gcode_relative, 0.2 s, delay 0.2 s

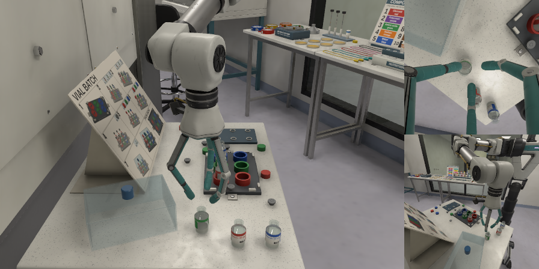R 519 -200 88, -1 0 -100, -100 8 1, 39, tips 0 -26 199, 22 13 199, -22 13 200. Base. Camera 709 395 536, -27 -85 -45, -95 31 -1

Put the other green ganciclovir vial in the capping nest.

G91 G1 X-0.2 Y-0.4 Z0.1 A0.0 B0.0 C0.0 S38.4
